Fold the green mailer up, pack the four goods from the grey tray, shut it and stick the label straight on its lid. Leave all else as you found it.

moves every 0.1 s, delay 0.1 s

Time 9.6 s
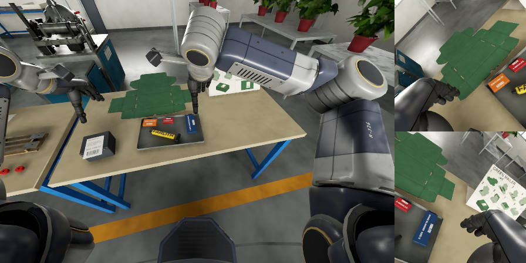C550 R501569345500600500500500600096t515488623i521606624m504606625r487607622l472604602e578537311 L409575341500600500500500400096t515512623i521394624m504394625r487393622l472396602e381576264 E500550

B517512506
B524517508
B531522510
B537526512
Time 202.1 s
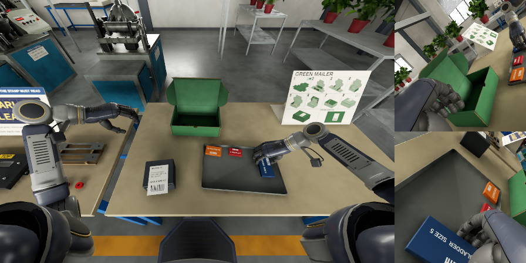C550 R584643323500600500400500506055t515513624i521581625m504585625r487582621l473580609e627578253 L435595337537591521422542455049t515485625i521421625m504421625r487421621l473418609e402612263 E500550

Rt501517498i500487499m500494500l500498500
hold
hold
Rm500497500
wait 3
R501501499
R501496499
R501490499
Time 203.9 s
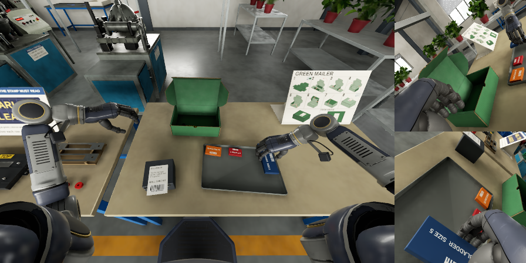C550 R584634323500600500400500506054t515513624i521581626m504582625r487582621l473579609e628572252 L435595337537591521422542455049t515485625i521421625m504421625r487421621l473418609e402612263 E500550

R489451508500506500500e503477504
R472460521501514501500e500480515
R456481535501522501500e496487527
R448493541501527501500e493489534
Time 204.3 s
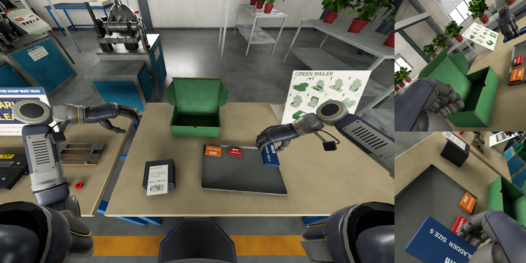C550 R578620328500600500401500516053t515513624i521580626m504582625r488581622l473579609e629566255 L435595337537591521422542455049t515485625i521421625m504421625r487421621l473418609e402612263 E500550

R446497542502528501500e490484538
R446497542502528501500
R446496542502528501500
R447497541503528501500
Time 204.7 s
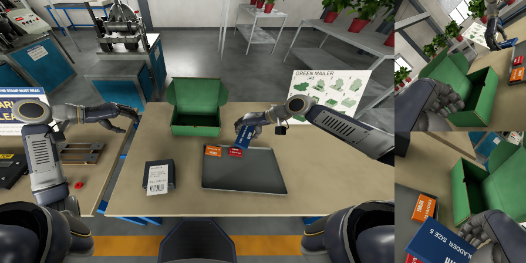C550 R555617346500600501416499554053t515513624i521580626m504582625r488581622l473579609e624558272 L435594337537591521422542454049t515485625i521421625m504421625r487421621l473418609e402611263 E500550

R448497540503527501500
R447496541503527502500e454483552
R446496542503528502500e447496551
R447497542503528501500e441502547
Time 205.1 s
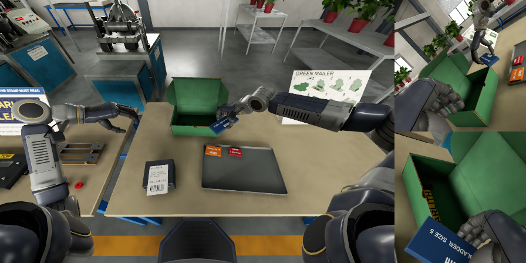C550 R530616367499600504449496586053t515513624i521580626m504582625r488581622l473579609e603547299 L435595337537591521422542455049t515485625i521421625m504421625r487421621l473418609e402611262 E500550

R447497542503528501500e432505543
R447497543503529501500e423507537
R449500541502528500500e418510528
R461515530502521500500e431516517
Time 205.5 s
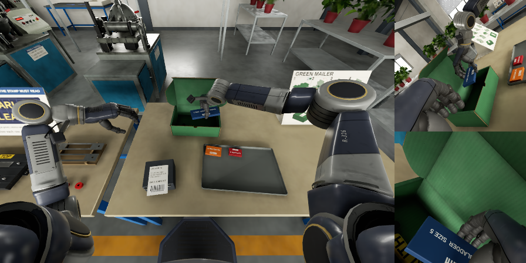C550 R507615385499600506488494599053t515513624i521580626m504582625r488581622l473579609e571550315 L435595337536591521422542454049t515485625i521421625m504421625r487421621l473418609e402612262 E500550

R477532517502513500500
R492542508
R501544502
R503541499
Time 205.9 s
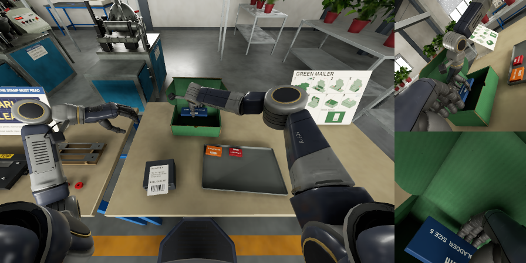C550 R497626392500600507505493600053t515513624i521580626m504582625r488581622l473579609e559557317 L435595337537591521422542454049t515485625i521421625m504421625r487421621l473418609e403612262 E500550

R501535499e490519499
R501526499e491512499
R502518498
R502512497t502518498r499498500
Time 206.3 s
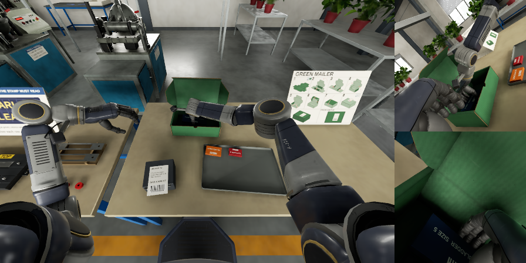C550 R498641393500600508504492600053t514513624i521580625m504582626r488581622l473579609e556565317 L435595337537591521422542455049t515485625i521421625m504421625r487421621l473418609e403612262 E500550

R502511498t502514499i500490499m500499500
Rt501505500i500496500m500499500r500498500
Rt500499500i500501500m500501500r501500500l500501500
Rt500497500i500502500m500502500r501501500l500502500
